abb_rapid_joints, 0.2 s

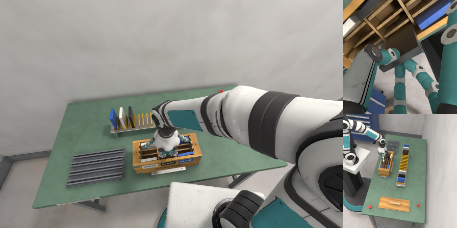R joints -45 -1 136 1 46 -152, 301 248 199, -2 0 -100, -96 -28 2, 11, tips 0 -14 146, 98 -32 141, 7 11 146, -7 11 146, -96 -31 143. Torso joints 667. Base. Camera 15 196 826, 61 7 -79, 12 -99 0
MoveAbsJ [-45.2,-1.0,135.7,0.9,46.0,-151.6], vmax, fine, tool0;
g_MoveTo 10.6;
Set_thumb [0.0,-13.9,146.0];
Set_index [98.3,-32.2,141.1];
Set_middle [7.4,10.8,146.2];
Set_ring [-7.5,10.5,146.4];
Set_little [-95.6,-31.5,142.7];
Set_torso [666.9];
Set_base [0.0,0.0,0.0];

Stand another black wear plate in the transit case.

MoveAbsJ [-45.0,4.0,137.4,1.5,39.1,-154.4], vmax, fine, tool0;
g_MoveTo 0.0;
Set_thumb [0.0,0.2,137.2];
Set_index [100.3,-32.7,140.0];
Set_middle [2.2,-0.9,139.2];
Set_ring [-3.2,-1.1,140.1];
Set_little [-99.6,-32.8,139.8];
Set_base [-0.2,0.2,0.0];
